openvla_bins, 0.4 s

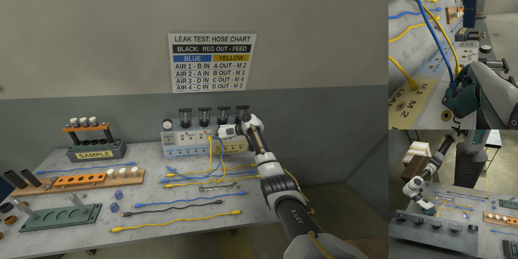R 146 45 836, -22 18 96, -97 9 -24, 1, tips 27 37 105, 18 60 108, 6 45 63, -10 44 56, -22 42 51. Base. Head -22 33. Camera 1499, 0 -83 -56

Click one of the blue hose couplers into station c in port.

128 128 128 128 127 128 0 129 124 131 127 131 132 128 128 128 128 128 128 128 128 128 128 128 128 128 128
